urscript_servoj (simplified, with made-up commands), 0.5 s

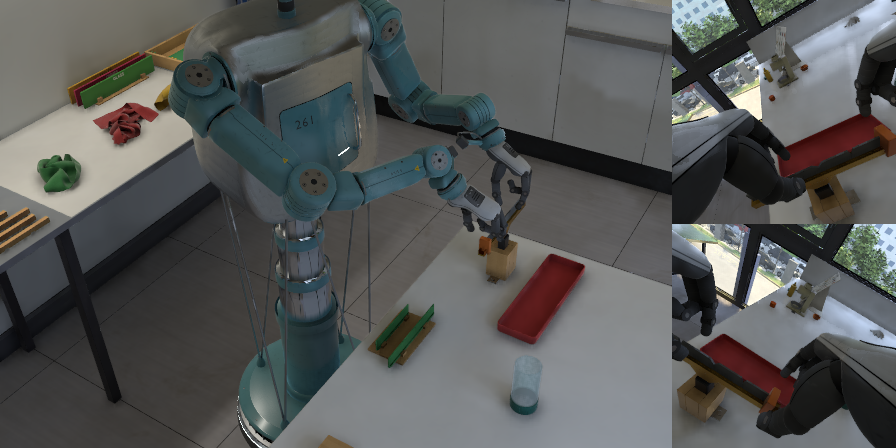R joints 60 -9 -87 73 25 -63 79, 435 195 189, -7 25 -97, 96 27 0, 35, tips 15 12 125, 15 81 126, 6 44 74. L joints -9 28 4 127 16 -74 43, 400 317 191, 13 -22 -97, -91 -41 -3, 17, tips 15 -24 125, 15 -69 126, 6 -44 74. Torso joints 423. Base. Camera 1323 -913 1263, -63 49 -60, 64 76 -5
right: servoj([1.0510, -0.1513, -1.5130, 1.2828, 0.4336, -1.1026, 1.3871])
right: rq_move(162)
right: set_thumb([0.015, 0.012, 0.125])
right: set_index([0.015, 0.081, 0.126])
right: set_middle([0.006, 0.044, 0.074])
left: servoj([-0.1570, 0.4827, 0.0715, 2.2213, 0.2859, -1.2905, 0.7432])
left: rq_move(210)
left: set_thumb([0.015, -0.024, 0.125])
left: set_index([0.015, -0.069, 0.126])
left: set_middle([0.006, -0.044, 0.074])
set_torso([0.423])
set_base([0.000, 0.000, 0.0000])

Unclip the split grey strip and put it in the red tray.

right: servoj([1.0086, -0.1584, -1.5308, 1.2102, 0.4033, -1.0251, 1.3725])
right: rq_move(191)
right: set_thumb([0.015, 0.018, 0.125])
right: set_index([0.015, 0.070, 0.126])
right: set_middle([0.006, 0.043, 0.074])
left: servoj([-0.1707, 0.4531, 0.0461, 2.1446, 0.2502, -1.2059, 0.7358])
left: rq_move(251)
left: set_thumb([0.015, -0.034, 0.125])
left: set_index([0.016, -0.055, 0.126])
left: set_middle([0.007, -0.044, 0.074])
